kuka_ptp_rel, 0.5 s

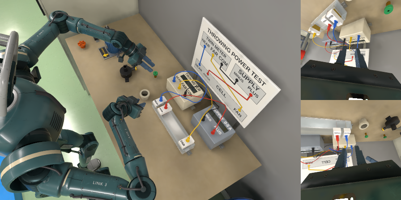R joints 76 40 -87 128 34 -71 69, 464 -47 203, 67 32 -67, -43 90 0, 26. L joints 89 43 -94 94 81 -39 10, 602 104 225, 52 -51 -69, 70 72 0, 26. Torso joints 424. Base. Camera 287 -506 1031, 23 46 -85, 88 -47 -1

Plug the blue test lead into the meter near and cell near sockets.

R: PTP_REL {A1 0.12, A2 0.02, A3 0.19, A4 0.52, A5 0.18, A6 -0.51, A7 0.17}
L: PTP_REL {A1 0.17, A2 0.37, A3 0.10, A4 0.71, A5 -0.25, A6 -0.26, A7 0.47}
